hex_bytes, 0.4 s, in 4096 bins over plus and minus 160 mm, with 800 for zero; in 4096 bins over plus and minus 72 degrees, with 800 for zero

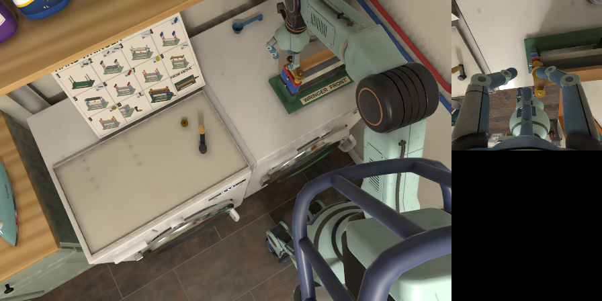R 180 903 567, -1 100 0, 98 1 -18, 38, tips 0 -27 147, 24 13 147, -23 14 147. Base. Camera 1125, 0 96 29, 100 0 0

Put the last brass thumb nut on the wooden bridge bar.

5AB4178C77FA80357DBBA800800800800800800800800800800800800
